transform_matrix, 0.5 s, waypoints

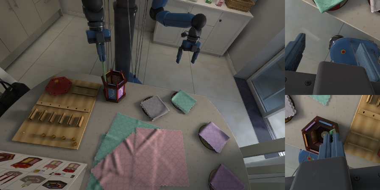R 440 -158 321, 41 10 -91, 23 -97 0, 4. L 365 340 243, 26 0 -97, 0 -100 0, 94. Base. Camera 965 -120 768, -55 22 -81, 16 98 15
right matrix: 0.883 0.231 0.409 0.440 0.211 -0.973 0.096 -0.158 0.420 0.002 -0.908 0.321; gripper: 0.004
left matrix: 0.966 -0.003 0.260 0.365 -0.004 -1.000 0.001 0.340 0.260 -0.002 -0.966 0.243; gripper: 0.094
base: 0.000 0.000 0.000

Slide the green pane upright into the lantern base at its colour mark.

right matrix: 0.881 0.240 0.408 0.440 0.218 -0.971 0.100 -0.158 0.420 0.001 -0.907 0.238; gripper: 0.000
